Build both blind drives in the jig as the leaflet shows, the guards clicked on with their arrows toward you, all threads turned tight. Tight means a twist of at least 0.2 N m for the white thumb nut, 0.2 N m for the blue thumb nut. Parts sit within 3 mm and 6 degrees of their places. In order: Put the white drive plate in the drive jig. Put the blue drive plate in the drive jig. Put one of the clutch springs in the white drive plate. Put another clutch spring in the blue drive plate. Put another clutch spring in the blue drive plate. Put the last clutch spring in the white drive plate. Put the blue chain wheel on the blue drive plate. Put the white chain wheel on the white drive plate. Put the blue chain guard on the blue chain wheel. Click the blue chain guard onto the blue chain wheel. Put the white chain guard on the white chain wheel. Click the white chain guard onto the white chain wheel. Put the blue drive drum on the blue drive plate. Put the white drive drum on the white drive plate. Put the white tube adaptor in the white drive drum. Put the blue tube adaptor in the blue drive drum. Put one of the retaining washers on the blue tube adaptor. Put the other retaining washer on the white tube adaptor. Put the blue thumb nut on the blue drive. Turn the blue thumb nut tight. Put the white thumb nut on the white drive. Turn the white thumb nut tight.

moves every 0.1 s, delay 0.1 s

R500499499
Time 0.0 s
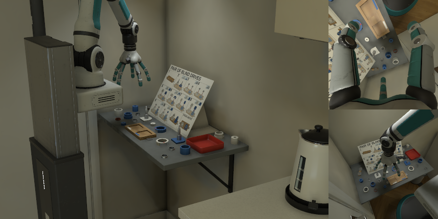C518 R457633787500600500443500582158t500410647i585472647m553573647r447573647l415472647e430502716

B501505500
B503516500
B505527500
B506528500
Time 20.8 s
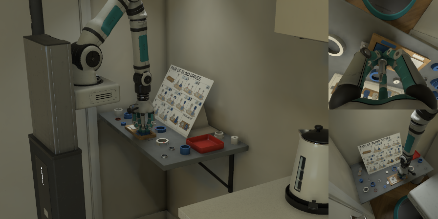C518 R473687756500600501502499600015t500484646i513495646m508511645r490513646l483494646e461523744

hold
R499500499
R499499499t500515491i480508487m488484488r512483488l521509486
R499499498
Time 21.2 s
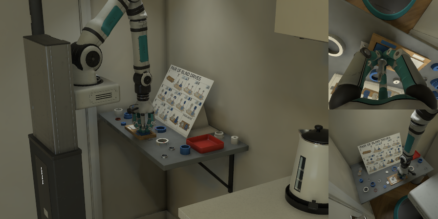C518 R473686756500600501502499600015t500484646i513495646m509512646r490513646l483494646e461523744

R499499497
hold
R499500497
hold
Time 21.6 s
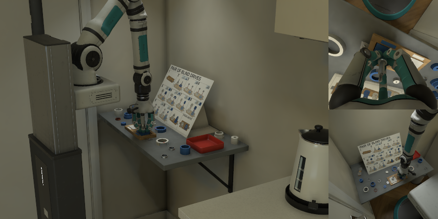C518 R473686756500600501502499600015t500484646i513495646m509512646r490513646l483494646e461523744

R499501497
R499502498
R499503499
hold
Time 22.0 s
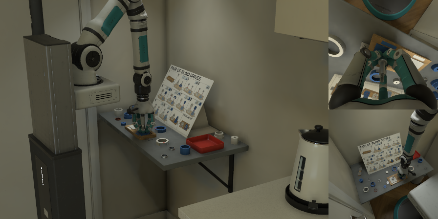C518 R473687756500600500502500600016t500484646i514495646m509512646r490514646l483495646e461524744

hold
Rt500511494i485505491m490487490r509486491l517507490
Rt500504498i495502497m496495497r503495497l506502497
Rt500499500i501500500m501500500r499500500l499500500
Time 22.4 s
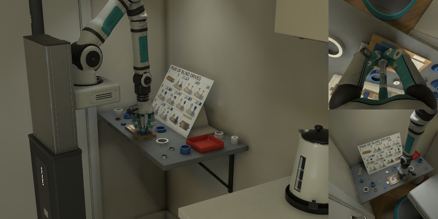C518 R473687756500600500502500600016t500484646i514495646m509513646r490514646l483495646e461524745

hold
Rt500499500m500500499r500500499
Rt500499500i501500500m500500499r500500499l500500499
Rt500497500i503499500m502502500r499502500l498499500
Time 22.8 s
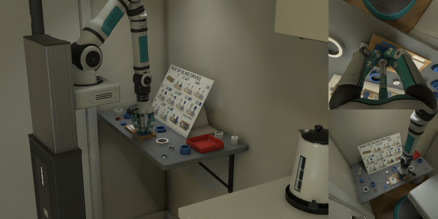C518 R473687756500600500502500600020t500482646i515495646m510514646r489515646l481494647e461524745

Rt500493500i509497500m505507500r496506500l494498500
Rt500490500i512496500m507510500r493510500l489496500
Rt500491500m506509500r494508500
Rr497505500l494498500
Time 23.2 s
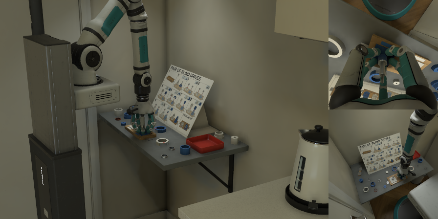C518 R473687756500600500502500600041t500472646i526491646m516523646r483524646l472491646e461524745

Rl499500500
R500498499i502500500
R500494499
R500486498
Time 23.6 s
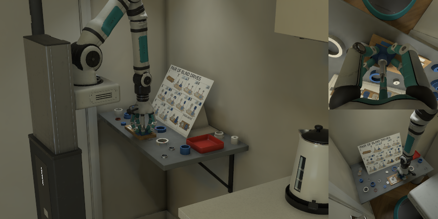C518 R473686756500600500502500600043t500471646i528491646m517524646r483525646l472491646e461523744

R500471498
R500456500500501500500
R499449508500504500500
R498454518500510499500
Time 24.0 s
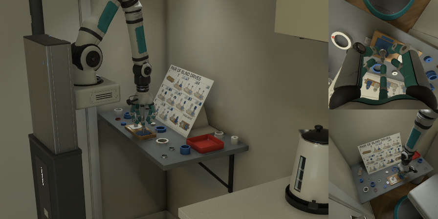C518 R473670757500600501505499600044t500471646i529491646m517524646r483525646l472491646e449511733

R497475537500520499500
R496498553500528499500
R495511561500531499500
R495512562501532498500
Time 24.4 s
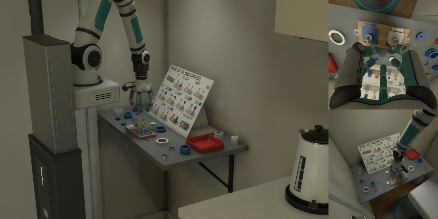C518 R471667781503600499545499589044t500471646i529491646m517524646r483525646l472491646e444512740

R495511560502533498500
R495510559503533498500
R495510560503533498500
R495511560503533498500
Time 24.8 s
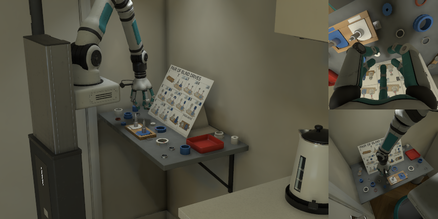C518 R469672807506600499581495558044t500471646i529491646m517524646r483525646l472491646e443522755

R495511560503533498500
R495511558504532499500
R496514552504528499500
R497518542503523499500
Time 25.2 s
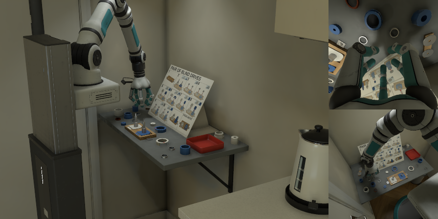C518 R468677829508600500597492522044t500471646i529491646m517524646r483525646l472491646e441535768

R498517525502514499500
R499514509502506499500
R500508500
R500504498
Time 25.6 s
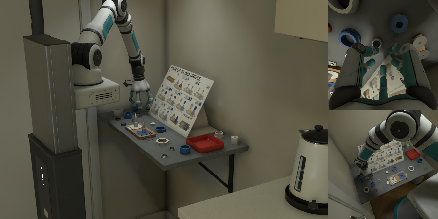C518 R467683836509600500599491508044t500471646i529491646m517524646r483525646l472491646e441542773

R500501498500500500500
hold
hold
hold
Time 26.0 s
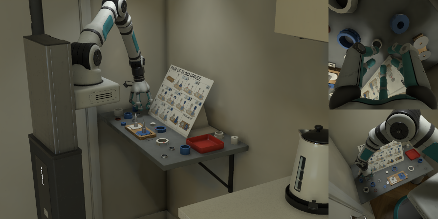C518 R467684836509600500599491508044t500471646i529491646m517524646r483525646l472491646e441543774

hold
hold
hold
R500504499
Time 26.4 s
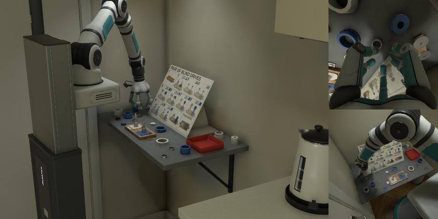C518 R467684836509600500599491508044t500471646i529491646m517524646r483525646l472491646e441542774

R500510498
R501513498
R501512498
R500510499
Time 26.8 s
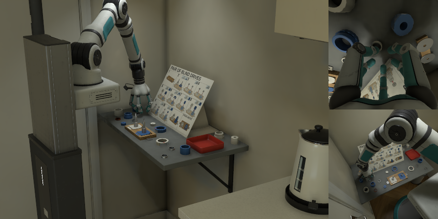C518 R467689836509600500599491508044t500471646i529491646m517524646r483525646l472491646e442546775

R500506499
R499502498
R498500498
R496499497
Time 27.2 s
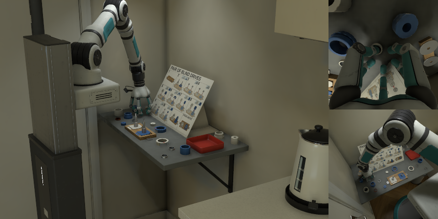C518 R467691836509600500599491508044t500471646i529491646m517524646r483525646l472491646e442547776

R494499495
R493498495
R493499495
hold
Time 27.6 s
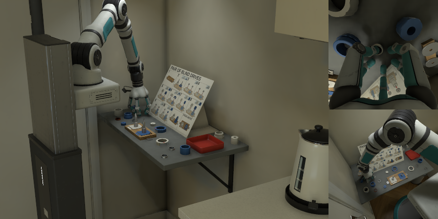C518 R464691834509600500599491508044t500471646i529491646m517524646r483525646l472491646e441546776

R499498498
R500493500
R501489500
R501490500
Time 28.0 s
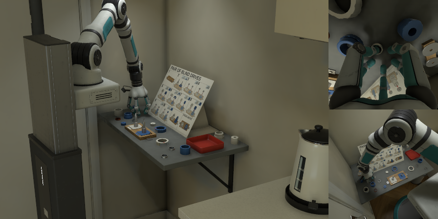C518 R464688835509600501599491508044t500471646i529491646m517524646r483525646l472491646e440545775

R501494499
hold
hold
hold
